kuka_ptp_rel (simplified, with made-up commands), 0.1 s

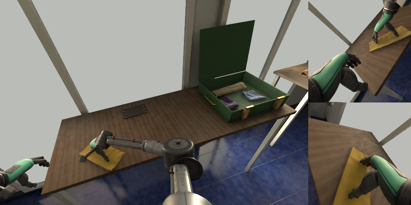R joints 67 27 -85 80 51 -44 28, 563 -8 14, 2 1 -100, 82 57 2, 96, tips 16 -12 123, 21 106 124, 4 106 125, -13 107 122, -28 104 102. L joints 103 72 -123 117 49 -27 44, 489 227 99, 15 -7 -99, -89 42 -17, 65, tips 15 -7 124, 21 -87 125, 4 -87 126, -13 -87 122, -28 -89 109. Torso joints 324. Base. Camera 54 -214 700, 75 -18 -63, -29 -95 -8

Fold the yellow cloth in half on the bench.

R: PTP_REL {A1 -0.48, A2 0.37, A3 0.32, A4 1.14, A5 -2.42, A6 -1.30, A7 3.49}
R: GRIP(95.7)
R: SET_thumb({thumb_x 0.1, thumb_y 1.3, thumb_z 0.1})
L: GRIP(65.1)
